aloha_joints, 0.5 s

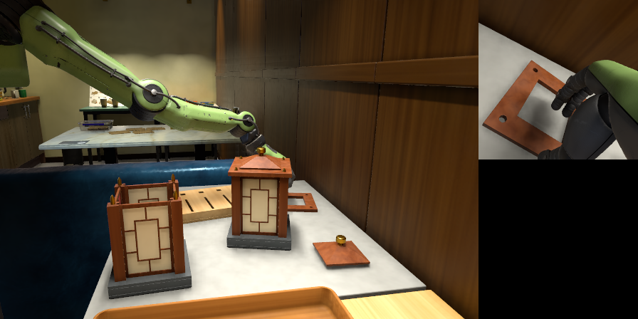R joints 39 34 33 -50 44, 568 -583 60, -2 -1 -100, 49 -87 0, 52, tips 15 13 124, 24 81 125, 6 80 125, -10 40 66. Torso joints 773. Base. Camera -341 -1053 402, 81 54 -25, 55 -83 0
[0.689, 0.586, 0.573, -0.866, 0.761, 0.54, 0.015, 0.013, 0.124, 0.024, 0.081, 0.125, 0.006, 0.080, 0.125, -0.010, 0.040, 0.066, 0.773, 0.000, 0.000, 0.000]

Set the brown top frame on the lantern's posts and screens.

[0.681, 0.590, 0.601, -0.888, 0.764, 0.54, 0.015, 0.013, 0.124, 0.024, 0.081, 0.125, 0.006, 0.080, 0.125, -0.010, 0.040, 0.066, 0.727, 0.000, 0.000, 0.000]
